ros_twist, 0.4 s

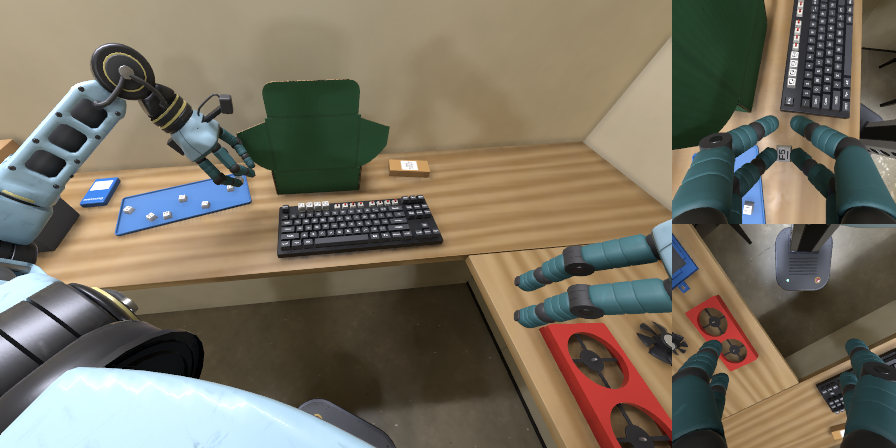R 284 -151 1255, 0 0 -100, 0 100 0, 112, tips 19 -66 131, 19 66 131, -19 66 131, -19 -66 131. L 420 379 1142, 30 -39 -87, -80 -60 -1, 10, tips 19 13 131, 19 -13 131, -19 -14 132, -19 14 131. Base. Camera 122 33 1475, 58 27 -77, 42 -91 0

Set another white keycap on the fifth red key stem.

right_twist: {linear: {x: 0.000, y: 0.000, z: 0.000}, angular: {x: 0.00, y: 0.00, z: 0.00}}
right_gripper: {position: 0.112}
right_thumb: {thumb_x: 0.000, thumb_y: 0.000, thumb_z: 0.000}
right_index: {index_x: 0.000, index_y: 0.000, index_z: 0.000}
right_middle: {middle_x: 0.000, middle_y: 0.000, middle_z: 0.000}
right_ring: {ring_x: 0.000, ring_y: 0.000, ring_z: 0.000}
left_twist: {linear: {x: 0.078, y: -0.169, z: -0.034}, angular: {x: 0.00, y: 0.00, z: -0.06}}
left_gripper: {position: 0.010}
left_thumb: {thumb_x: 0.000, thumb_y: 0.000, thumb_z: 0.000}
left_index: {index_x: 0.000, index_y: 0.000, index_z: 0.000}
left_middle: {middle_x: 0.000, middle_y: 0.003, middle_z: -0.002}
left_ring: {ring_x: 0.000, ring_y: 0.000, ring_z: 0.000}
cmd_vel: {linear: {x: 0.000, y: 0.000}, angular: {z: 0.000}}
